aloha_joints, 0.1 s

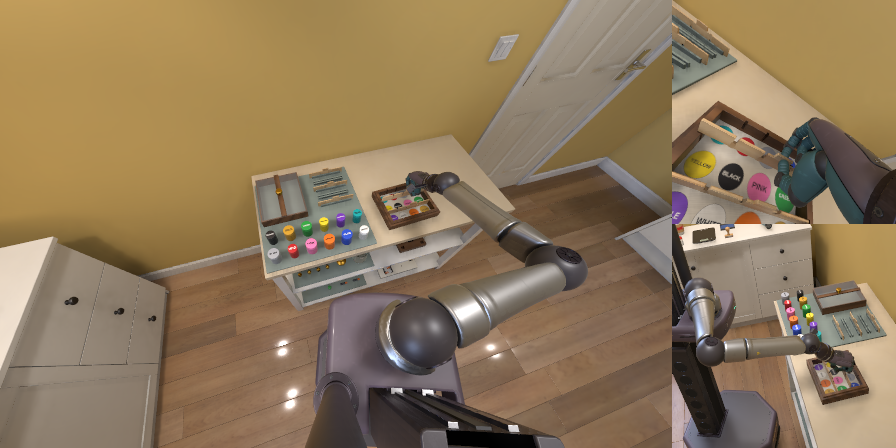R joints 66 93 76 89 -103 34 15, 641 -131 60, 10 4 -99, 96 26 11, 0, tips 18 38 107, 19 52 109, 7 45 63, -10 43 56, -22 41 51. Torso joints 742. Base. Camera 10 155 812, 51 2 -86, 4 -100 0
[1.152, 1.627, 1.332, 1.554, -1.803, 0.585, 0.267, 0.00, 0.018, 0.038, 0.107, 0.019, 0.052, 0.109, 0.007, 0.045, 0.063, -0.010, 0.043, 0.056, -0.022, 0.041, 0.051, 0.742, 0.000, 0.000, 0.000]

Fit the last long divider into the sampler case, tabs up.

[1.151, 1.631, 1.327, 1.553, -1.810, 0.581, 0.271, 0.01, 0.021, 0.060, 0.091, 0.024, 0.031, 0.091, 0.007, 0.045, 0.063, -0.010, 0.043, 0.056, -0.021, 0.041, 0.051, 0.742, 0.000, 0.000, 0.000]
